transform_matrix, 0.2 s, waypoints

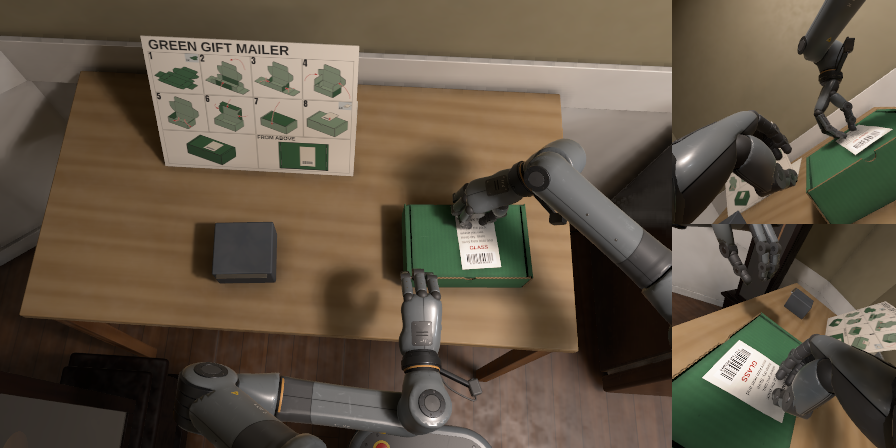R 592 5 92, -7 0 -100, -14 99 1, 12, tips 18 33 122, 25 62 124, 6 62 123, -14 65 121. L 425 109 152, 70 9 -71, -70 -10 -70, 23, tips 16 -27 124, 25 -67 125, 6 -67 124, -14 -67 121. Base. Camera 145 216 1213, 34 5 -94, 12 -99 -2
right matrix: -0.987 -0.143 -0.070 0.592 -0.144 0.990 0.003 0.005 0.069 0.013 -0.998 0.092; gripper: 0.012; thumb: 0.018 0.033 0.122; index: 0.025 0.062 0.124; middle: 0.006 0.062 0.123; ring: -0.014 0.065 0.121
left matrix: 0.130 -0.705 0.698 0.425 -0.991 -0.096 0.088 0.109 0.005 -0.703 -0.711 0.152; gripper: 0.023; thumb: 0.016 -0.027 0.124; index: 0.025 -0.067 0.125; middle: 0.006 -0.067 0.124; ring: -0.014 -0.067 0.121
base: 0.000 0.000 0.000

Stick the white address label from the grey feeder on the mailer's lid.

right matrix: -0.986 -0.144 -0.080 0.592 -0.144 0.990 -0.006 0.002 0.080 0.006 -0.997 0.082; gripper: 0.019; thumb: 0.017 0.029 0.123; index: 0.025 0.064 0.125; middle: 0.006 0.064 0.124; ring: -0.015 0.066 0.121
left matrix: 0.130 -0.706 0.697 0.429 -0.991 -0.095 0.089 0.108 0.004 -0.702 -0.712 0.149; gripper: 0.024; index: 0.025 -0.066 0.125
